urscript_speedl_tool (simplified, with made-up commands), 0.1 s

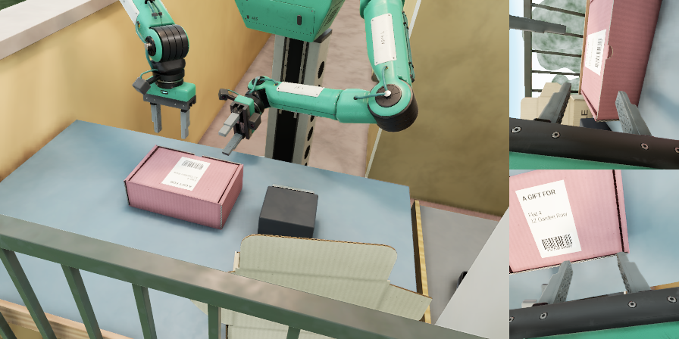R -172 528 808, -2 100 -7, -95 0 30, 60. L -42 576 839, -45 24 -86, 12 97 21, 60. Base. Camera 1461, 3 62 78, 100 -6 0

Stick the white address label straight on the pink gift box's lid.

right: speedl(in_tool([-0.008, 0.188, -0.141, 0.00, 0.20, 0.00]), a=5)
right: rq_move(116)
left: speedl(in_tool([-0.154, -0.081, -0.090, -0.22, 0.02, 0.02]), a=5)
left: rq_move(115)
set_base([0.000, 0.000, 0.00])
